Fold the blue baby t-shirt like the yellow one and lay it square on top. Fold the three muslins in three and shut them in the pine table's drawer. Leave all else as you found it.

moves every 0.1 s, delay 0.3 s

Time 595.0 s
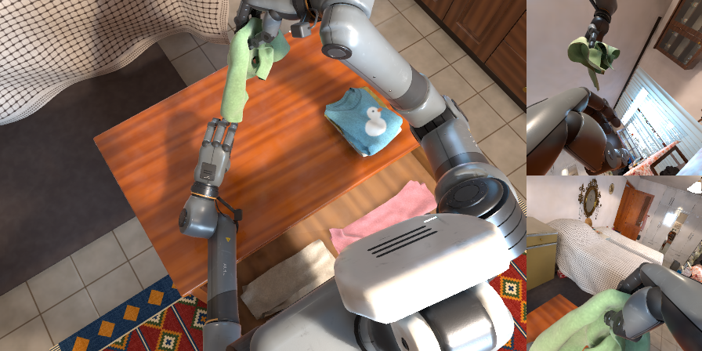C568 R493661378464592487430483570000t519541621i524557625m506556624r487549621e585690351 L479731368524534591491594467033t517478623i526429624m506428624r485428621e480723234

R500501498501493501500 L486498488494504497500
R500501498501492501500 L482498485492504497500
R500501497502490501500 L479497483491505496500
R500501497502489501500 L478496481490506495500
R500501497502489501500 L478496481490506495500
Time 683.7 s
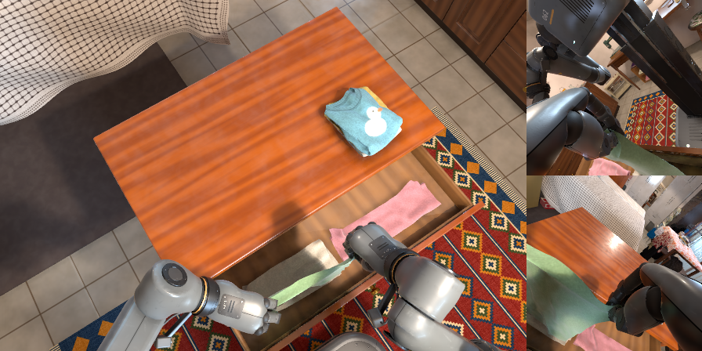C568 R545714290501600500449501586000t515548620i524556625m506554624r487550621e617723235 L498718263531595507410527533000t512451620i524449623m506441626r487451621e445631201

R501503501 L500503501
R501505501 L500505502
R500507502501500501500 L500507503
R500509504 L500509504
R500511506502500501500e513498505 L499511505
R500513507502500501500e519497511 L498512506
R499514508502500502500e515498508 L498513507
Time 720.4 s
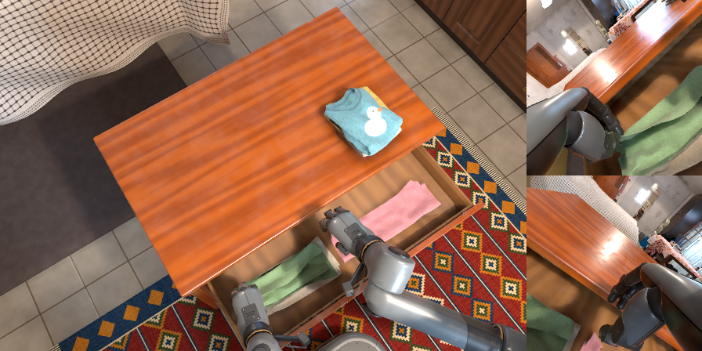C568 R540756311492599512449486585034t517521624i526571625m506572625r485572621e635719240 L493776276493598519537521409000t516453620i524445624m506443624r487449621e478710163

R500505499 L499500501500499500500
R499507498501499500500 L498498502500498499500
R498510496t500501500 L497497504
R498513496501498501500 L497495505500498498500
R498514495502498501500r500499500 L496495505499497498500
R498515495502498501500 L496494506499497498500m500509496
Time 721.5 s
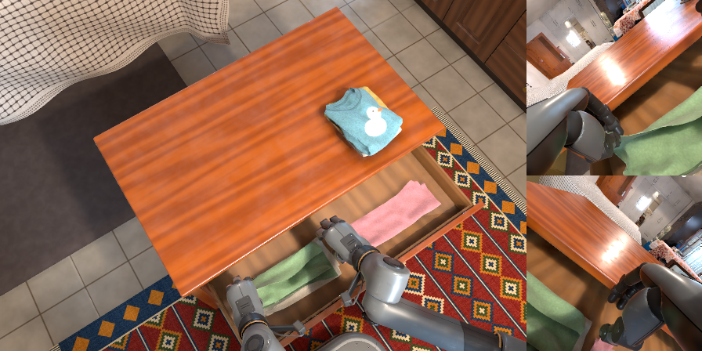C568 R539766307490598515446482582032t517522624i526571625m506571625r485571621e635719237 L490771280496598518544518412000t516453620i524445624m506443624r487449621e477710165

R499513496501498501500 L496495505
R499511497501498501500r500499500 L497497504500498499500
R499508498e502500501 L498498503500498499500
R499506498 L499499502
L499500501
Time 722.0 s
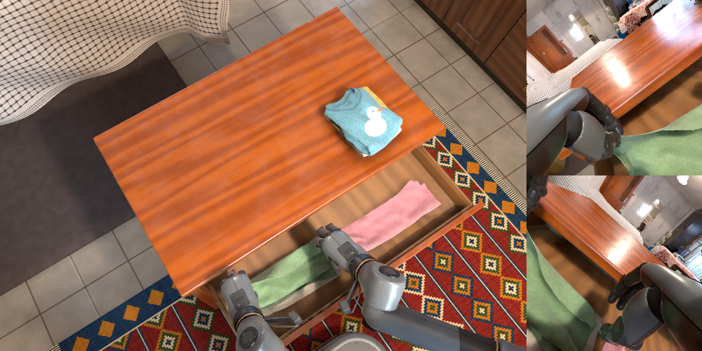C568 R538773305488598517443479579031t517523624i526570625m506571625r485571621e635719234 L488768283499598518548516414000t516453620i524445624m506443624r487450621e476710168

hold
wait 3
R501501500500500501500 L500499500500500499500
R501501501499500502500 L500497500
R501500501498499503500 L500495500501500499500
R501499502497499504500 L499493501501500499500
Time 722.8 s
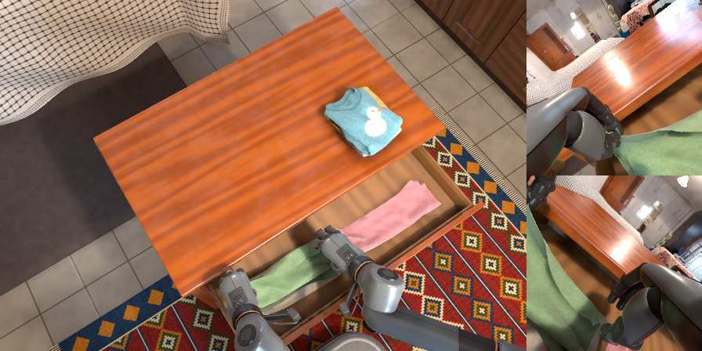C568 R537775304488598518443478579031t517523624i526570625m506571625r485570621e635719234 L487767284499598518549516415000t516453620i524445624m506443624r487450621e476710168

R502499503496499505500 L499491501501500498500
R501499503495499505500 L500489502501500497500e492494499
R502499503494499505500 L500488501501501497500
R502498503494499506500 L499487502502501498500
R502498503495499507500 L499487502502500498500m500509496
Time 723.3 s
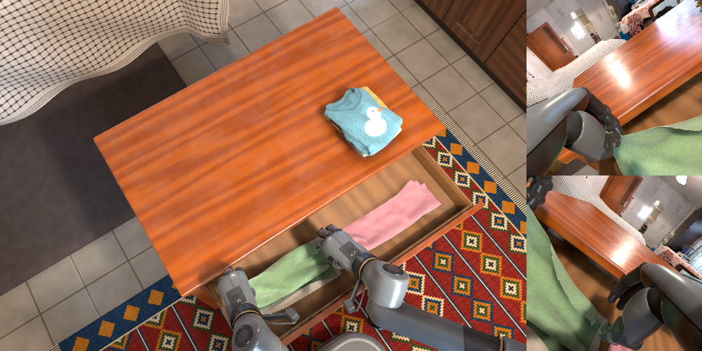C568 R538774305481597513443478579031t517523624i526570625m506571625r485570621e637718235 L487763284502598519550516415000t516453620i524445624m506444624r487450621e475709167

R502498503495499507500 L500487501501500497500
R502499503495499506500 L499486501501500497500
R502498503495499506500 L499487502502501497500
R502498503494499506500 L499487502502501497500
R502498503494499506500 L499487502501500498500
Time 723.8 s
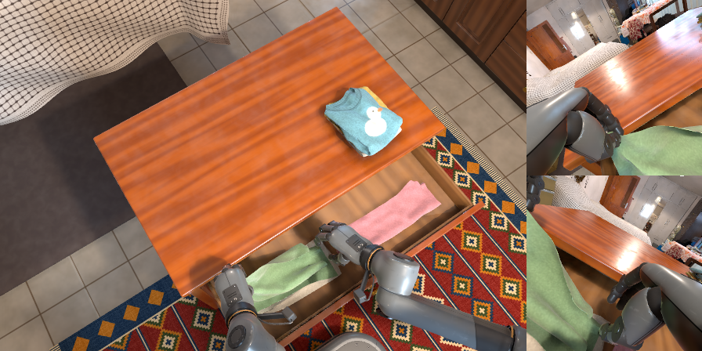C568 R538773306470595503444480580031t517523624i526570625m506571625r485570621e642716240 L487756285507597522550515415000t516453620i524445624m506444624r487450621e471707167

R502499503495499506500 L499487501501500498500
R502499503495499506500 L500488501502501498500
R502499502496499505500 L500490501501500498500
R502499502497499504500 L499492501501500498500e493494500
R501500501497500503500 L499495501
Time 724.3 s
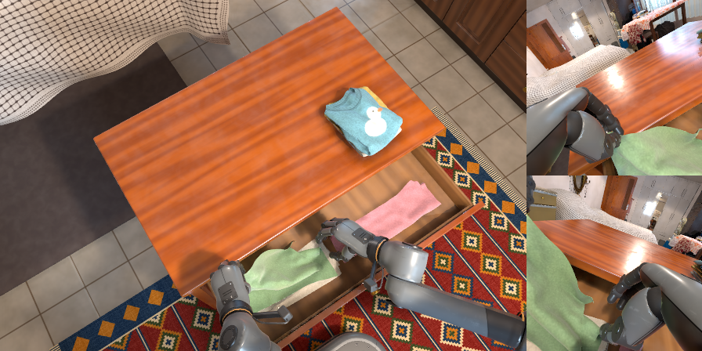C568 R539771307459591493444482581031t517523624i526570625m506571625r485570621e647713246 L487748286512596524550515415000t516453620i524445624m506444624r487450621e469704166

R500501501498500502500 L500498500500500499500
L500499500
hold
hold
hold
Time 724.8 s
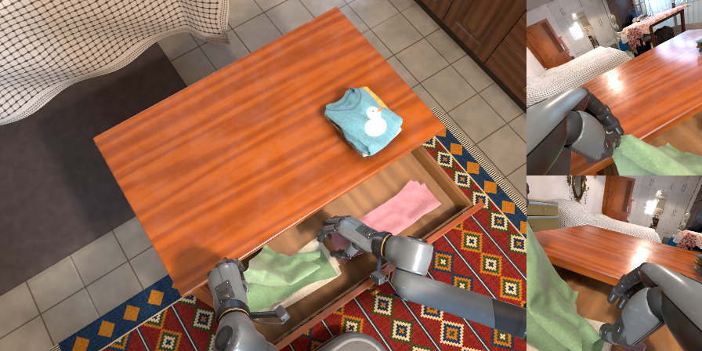C568 R539770308453587487445482582031t517523624i526570625m506571625r485570621e649711250 L487744286515596526550515415000t516453620i524445624m506444624r487450621e467703166

R501500500499500501500 L501499500501501500500
R501499500499499501500 L502497499
R501498501498499502500 L503495498500502500500
R501498501497498502500 L505493497500503500500
R501497501497497503500 L505489497500504500500
R501495502496497503500 L506487497500504500500
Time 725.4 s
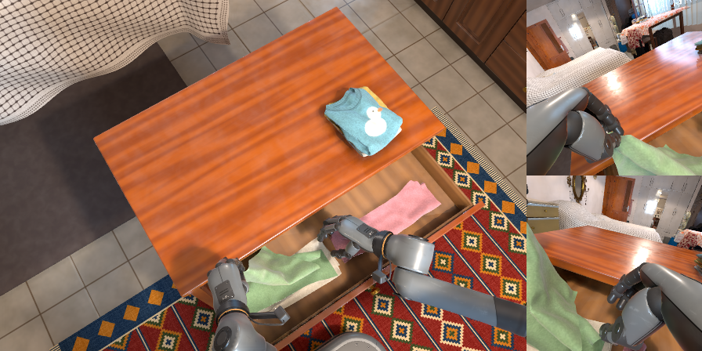C568 R540770308452586486445483581031t517523624i526570625m506571625r485570621e650710251 L487743286515595526549516414000t516453620i524445624m506444624r487450621e467702165

R501494502496497503500 L507486497500504500500
R501494502496497504500r500501500 L507485497501505500500
R501495502495497504500 L508484497501505500500
R500494502495497503500 L507485497500505500500
R500494502495497503500 L507485497500505501500
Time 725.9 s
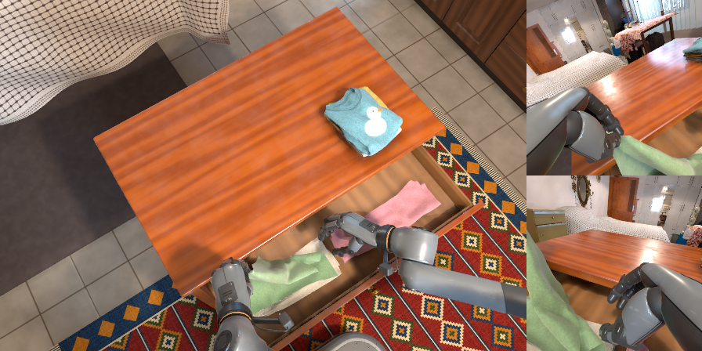C568 R540767309448583478442485580031t517523624i526570625m506571625r485570621e654705259 L490736284517595525543516411000t516453620i524446624m506444624r487450621e464699164

R501494501495497503500t500499500 L507485497501505500500
R501494501495496503500 L507485498501505500500
R500494501495496503500 L507485498500505500500
R499494502495497503500 L507485498500505500500
R499494502495497504500i500501500m500501500r500501500 L508485498501505500500e491488502
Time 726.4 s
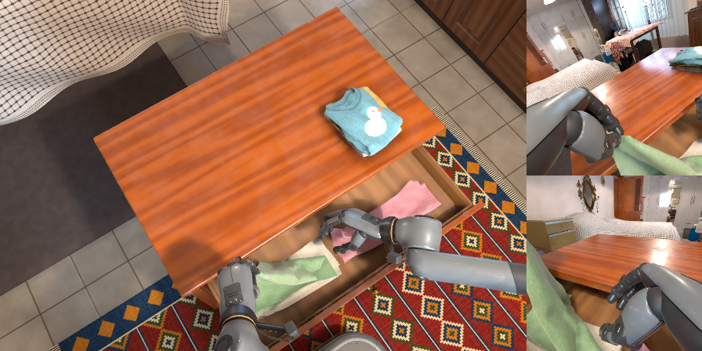C568 R540763309444577467438488578031t517523624i526570625m506571625r485571621e657696270 L494727283519595525534517408000t516453620i524446624m506444624r487450621e460695164

R499494502495496504500 L507485498501505500500
R500494502495496503500 L507485498501505500500
R499494502495497502500 L507485499500505500500
R499494502496497502500 L507485499500505500500
R499496502497497502500 L506488499501504500500
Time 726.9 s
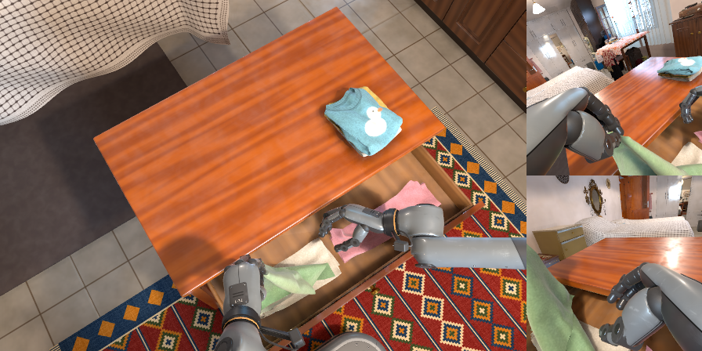C568 R540759309442569457433491574033t517522624i526571625m506571625r485572621e655684284 L498718281521595524525519405000t516453620i524446624m506444624r487450621e456690165

R499497502497498502500 L506491500501503500500e501503503
R498497501497498501500 L508492502501504500500e527539504
R499497502497498501500 L505493500e560571505
R499496502497498502500 L502492498500502500500e580574512
R499495501496497502500t500499500 L504490497500503501500e581557522
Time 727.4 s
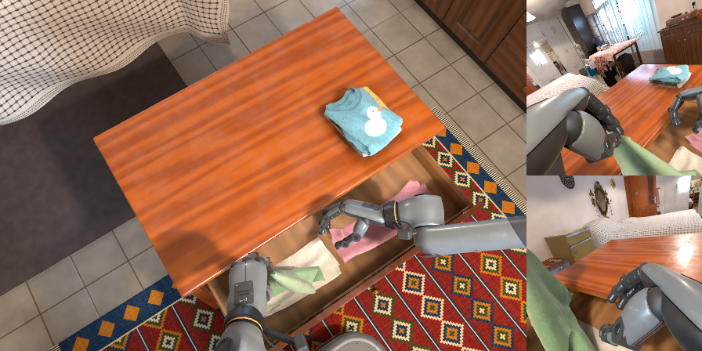C568 R539756310442563449430493571033t517522624i526571625m506572625r485572621e650674294 L502711281522595523517520404000t516453620i524446624m506444624r487450621e454687166

R498496501496497502500 L505490498500503501500e567535527
R498497502497498502500 L504492500499503500500e550520526
R498498501498498501500 L503494500499503500500e532510520
R499499501 L502496499e518505513
R499499500499499500500 L502498499e508502507
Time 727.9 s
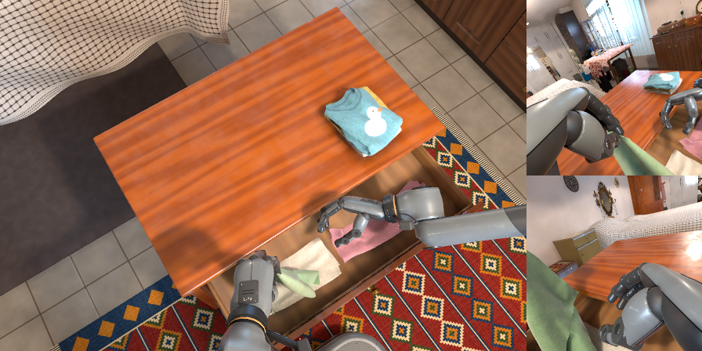C568 R539753311442558442427495568033t517522624i526571625m506572625r485572621e646669300 L505705280524594523511521403000t516453620i524446624m506444624r487450621e491719173

Le502501504
hold
hold
hold
hold
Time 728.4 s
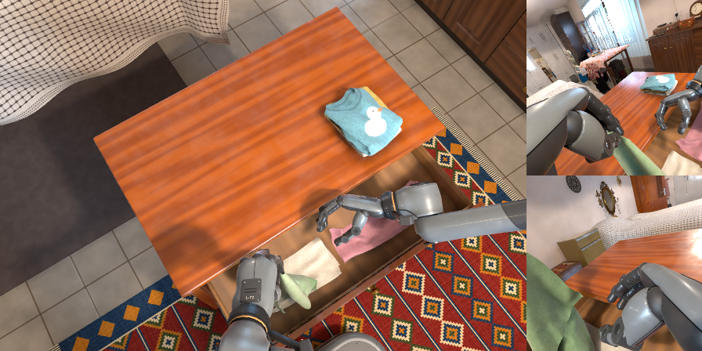C568 R538751311443556440426496567034t517522624i526571625m506572625r485572621e644667301 L506702280524594522509521403000t516453620i524446624m506444624r487450621e502721179

hold
hold
hold
hold
hold
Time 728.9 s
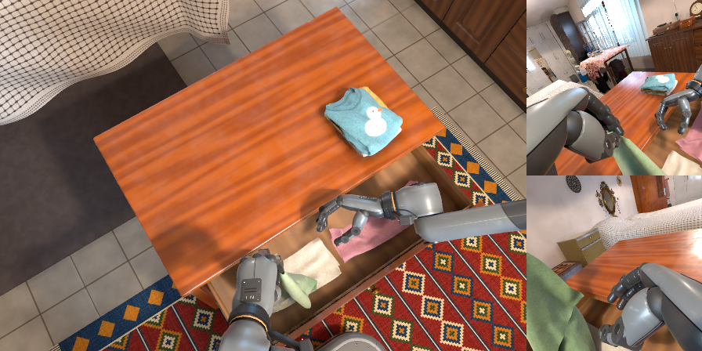C568 R538751311443556440426496567034t517522624i526571625m506572625r485572621e644667301 L506702280524594522509521403000t516453620i524446624m506444624r487450621e502721179

hold
hold
hold
hold
hold
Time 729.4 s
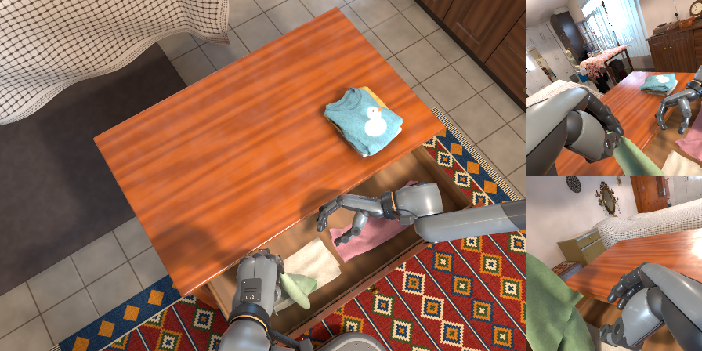C568 R538751311443556440426496567034t517522624i526571625m506572625r485572621e644667301 L506702280524594522509521403000t516453620i524446624m506444624r487450621e502721179

hold
hold
hold
hold
hold
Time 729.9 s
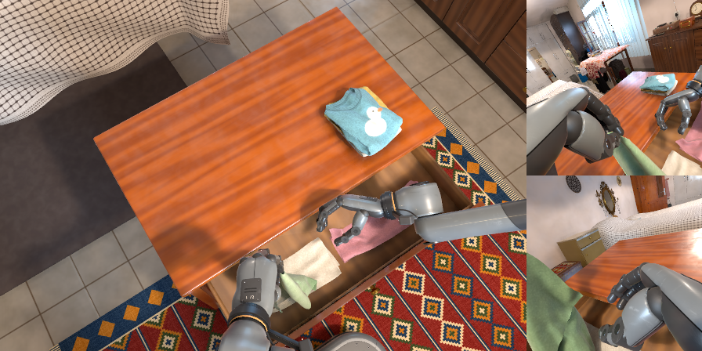C568 R538751311443556440426496567034t517522624i526571625m506572625r485572621e644667301 L506702280524594522509521403000t516453620i524446624m506444624r487450621e502721179

hold
hold
hold
hold
hold
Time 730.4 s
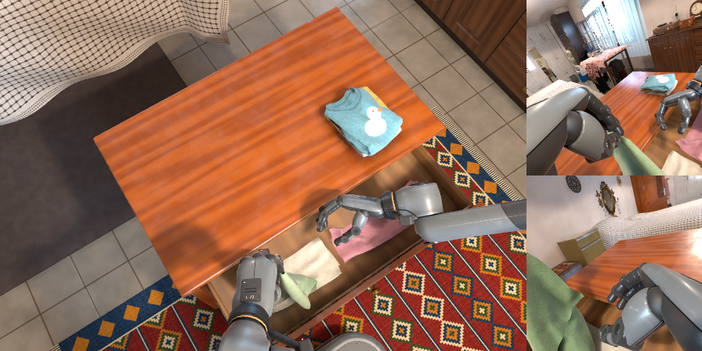C568 R538751311443556440426496567034t517522624i526571625m506572625r485572621e644667301 L506702280524594522509521403000t516453620i524446624m506444624r487450621e502721179

hold
hold
hold
hold
hold
